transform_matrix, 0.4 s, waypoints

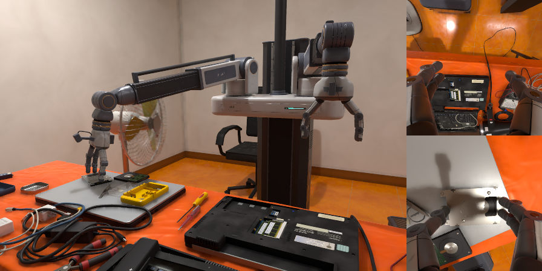R 745 -397 49, 17 -10 -98, -37 -93 3, 85, tips 0 -52 145, 12 50 147, -12 51 147. L 548 300 198, 1 0 -100, -2 100 0, 110, tips 0 64 146, 12 -62 147, -12 -62 147. Camera 1336 378 346, -84 -50 -20, -50 86 -3
right matrix: 0.913 -0.370 0.173 0.745 -0.357 -0.929 -0.100 -0.397 0.198 0.029 -0.980 0.049; gripper: 0.085; thumb: 0.000 -0.052 0.145; index: 0.012 0.050 0.147; middle: -0.012 0.051 0.147
left matrix: -1.000 -0.021 0.013 0.548 -0.021 1.000 -0.004 0.300 -0.013 -0.004 -1.000 0.198; gripper: 0.110; thumb: 0.000 0.064 0.146; index: 0.012 -0.062 0.147; middle: -0.012 -0.062 0.147

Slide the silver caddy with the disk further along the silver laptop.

right matrix: 0.913 -0.370 0.173 0.745 -0.357 -0.929 -0.100 -0.396 0.198 0.029 -0.980 0.056; gripper: 0.089; thumb: 0.000 -0.055 0.145; index: 0.012 0.051 0.147; middle: -0.012 0.052 0.147
left thumb: 0.000 0.064 0.145
